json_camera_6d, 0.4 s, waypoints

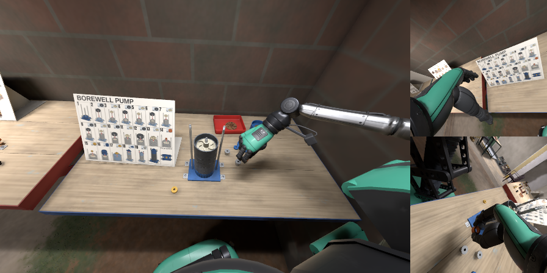R 158 80 520, -10 62 77, -87 32 -37, 14, tips 16 31 124, 23 60 125, 7 60 125, -10 42 57, -21 40 52. L -364 -76 189, -4 69 72, 34 69 -64, 96, tips 15 12 123, 21 -106 124, 4 -106 125, -13 -107 122, -28 -104 102. Base. Head -20 40. Camera 1308, 4 -69 -72
{"right": {"position": [0.158, 0.080, 0.520], "rotation": [0.475, 0.713, -0.516, -0.875, 0.319, -0.365], "gripper": 0.014, "thumb": [0.016, 0.031, 0.124], "index": [0.023, 0.060, 0.125], "middle": [0.007, 0.060, 0.125], "ring": [-0.010, 0.042, 0.057], "little": [-0.021, 0.040, 0.052]}, "left": {"position": [-0.364, -0.076, 0.189], "rotation": [0.939, -0.219, 0.264, 0.341, 0.690, -0.639], "gripper": 0.096, "thumb": [0.015, 0.012, 0.123], "index": [0.021, -0.106, 0.124], "middle": [0.004, -0.106, 0.125], "ring": [-0.013, -0.107, 0.122], "little": [-0.028, -0.104, 0.102]}, "base": [0.000, 0.000, 0.000], "head": [-0.349, 0.699]}

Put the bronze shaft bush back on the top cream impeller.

{"right": {"position": [0.145, 0.005, 0.445], "rotation": [0.190, 0.774, -0.604, -0.980, 0.111, -0.166], "gripper": 0.000, "thumb": [0.016, 0.046, 0.119], "index": [0.022, 0.055, 0.123], "middle": [0.006, 0.052, 0.122], "ring": [-0.010, 0.042, 0.056], "little": [-0.021, 0.041, 0.051]}, "left": {"position": [-0.364, -0.076, 0.189], "rotation": [0.939, -0.221, 0.262, 0.340, 0.687, -0.642], "gripper": 0.096, "thumb": [0.015, 0.012, 0.123], "index": [0.021, -0.106, 0.124], "middle": [0.004, -0.106, 0.125], "ring": [-0.013, -0.107, 0.122], "little": [-0.028, -0.104, 0.102]}, "base": [0.000, 0.000, 0.000], "head": [-0.345, 0.696]}
